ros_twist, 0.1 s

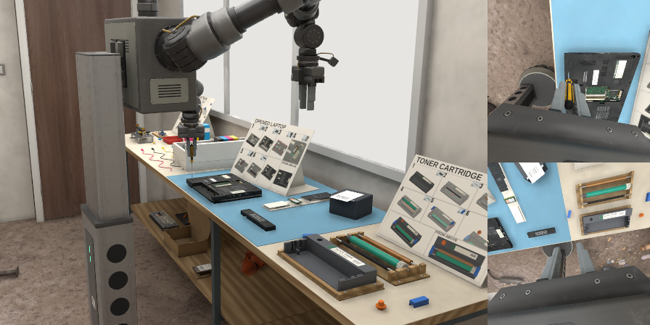R 449 -291 1242, 0 0 -100, -1 -100 0, 30. L 364 422 956, 0 1 -100, 96 -28 0, 14. Base. Camera -498 -1609 1457, 47 85 -24, 88 -48 0

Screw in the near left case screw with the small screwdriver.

right_twist: {linear: {x: 0.000, y: 0.000, z: 0.000}, angular: {x: 0.00, y: 0.00, z: 0.00}}
right_gripper: {position: 0.030}
left_twist: {linear: {x: -0.004, y: 0.003, z: -0.010}, angular: {x: -0.01, y: 0.00, z: -2.18}}
left_gripper: {position: 0.000}
cmd_vel: {linear: {x: 0.000, y: 0.000}, angular: {z: 0.00}}
